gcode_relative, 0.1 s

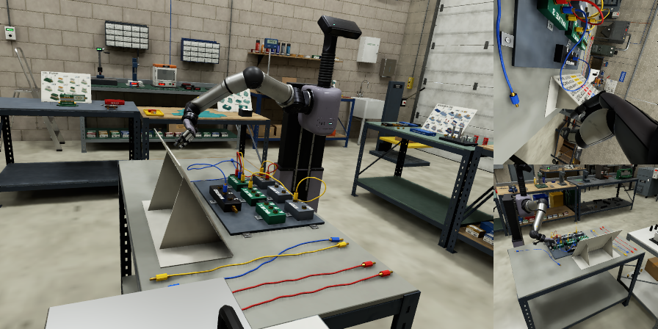R 219 -683 164, 33 -66 -67, 89 45 0, 11, tips 13 23 104, 13 56 105, 5 37 62, -8 34 56. Base. Camera 1568 -772 503, -92 26 -29, 24 97 8

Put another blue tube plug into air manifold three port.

G91 G1 X0.0 Y0.0 Z0.0 A0.0 B0.0 C0.0 S11.3
M100 (base) 7.2 0.8 -0.1
